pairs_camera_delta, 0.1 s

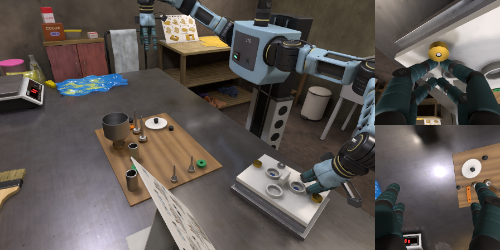R -182 -372 1047, -4 85 53, 34 51 -79, 112, tips 19 -66 131, 19 66 131, -19 66 131, -19 -66 131. L 365 178 667, -13 55 83, -97 10 -21, 2, tips 18 11 131, 19 -7 131, -19 -7 132, -19 7 132. Base. Camera 578, 4 -85 -53

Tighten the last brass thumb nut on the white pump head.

R: position x=+0 y=+0 z=+0 | L: position x=+4 y=+0 z=+0 rotation rx=-0.4 ry=+9.8 rz=+6.1 grip=-2 thumb thumb_x=+1 thumb_y=-18 thumb_z=-8 index index_x=+0 index_y=+22 index_z=-13 middle middle_x=+0 middle_y=+25 middle_z=-15 ring ring_x=+0 ring_y=-25 ring_z=-15 | base forward=+0 left=+0 turn_left=+0.0
